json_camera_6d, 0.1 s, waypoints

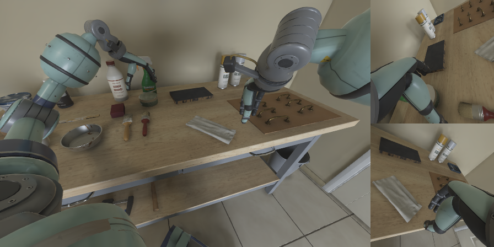R 176 -25 389, 1 79 61, 33 -57 75, 27, tips 15 25 124, 21 68 125, 4 68 125, -12 68 122. L -186 -171 571, 0 79 61, -69 44 -57, 96, tips 15 18 120, 21 -111 121, 4 -113 122, -13 -113 118. Camera 362, -1 -79 -61
{"right": {"position": [0.176, -0.025, 0.389], "rotation": [-0.942, -0.200, 0.269, 0.335, -0.574, 0.747], "gripper": 0.027, "thumb": [0.015, 0.025, 0.124], "index": [0.021, 0.068, 0.125], "middle": [0.004, 0.068, 0.125], "ring": [-0.012, 0.068, 0.122]}, "left": {"position": [-0.186, -0.171, 0.571], "rotation": [0.723, 0.417, -0.551, -0.691, 0.441, -0.573], "gripper": 0.096, "thumb": [0.015, 0.018, 0.120], "index": [0.021, -0.111, 0.121], "middle": [0.004, -0.113, 0.122], "ring": [-0.013, -0.113, 0.118]}}

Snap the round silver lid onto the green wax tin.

{"done": true}
